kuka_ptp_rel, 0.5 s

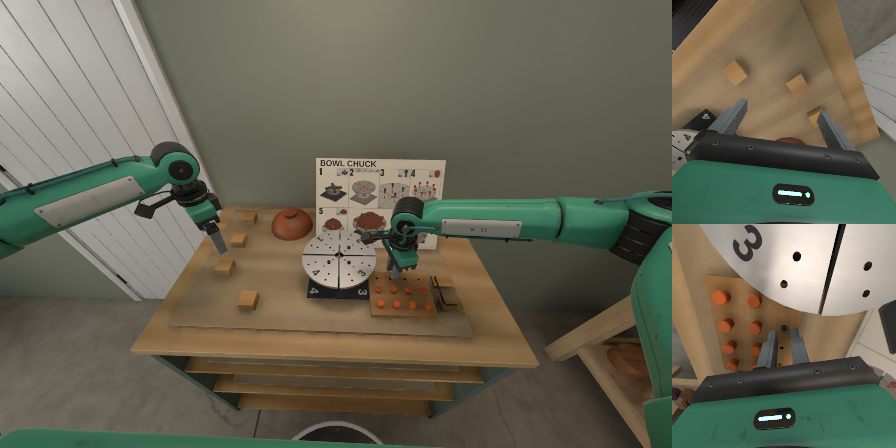R joints 92 38 -107 108 -93 75 -35, 541 -147 68, 1 0 -100, 96 28 1, 19. L joints 90 62 -85 109 91 -95 2, 545 342 187, -1 0 -100, 70 71 0, 104. Torso joints 655. Base. Camera 139 4 604, 75 3 -66, 3 -100 0

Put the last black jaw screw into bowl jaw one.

R: PTP_REL {A1 -1.91, A2 -0.45, A3 -0.81, A4 -0.84, A5 -1.92, A6 -1.47, A7 0.17}
